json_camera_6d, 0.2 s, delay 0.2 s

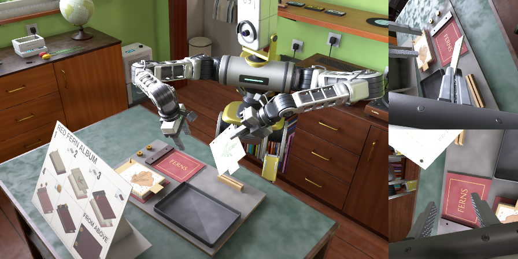R -35 34 1232, 31 67 68, -27 74 -61, 60. L 137 24 1217, -70 48 53, 71 49 51, 1. Base. Camera 1718, 1 -83 -56
{"right": {"position": [-0.035, 0.034, 1.232], "rotation": [0.910, -0.003, -0.415, -0.275, 0.745, -0.608], "gripper": 0.060}, "left": {"position": [0.137, 0.024, 1.217], "rotation": [0.018, -0.730, 0.683, 0.710, 0.491, 0.506], "gripper": 0.001}, "base": [0.000, 0.000, 0.000]}

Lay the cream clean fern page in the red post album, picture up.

{"right": {"position": [0.035, 0.049, 1.157], "rotation": [0.412, 0.360, -0.837, -0.757, 0.647, -0.094], "gripper": 0.060}, "left": {"position": [0.148, 0.010, 1.224], "rotation": [0.239, -0.622, 0.746, 0.571, 0.711, 0.410], "gripper": 0.000}, "base": [0.000, 0.000, 0.000]}
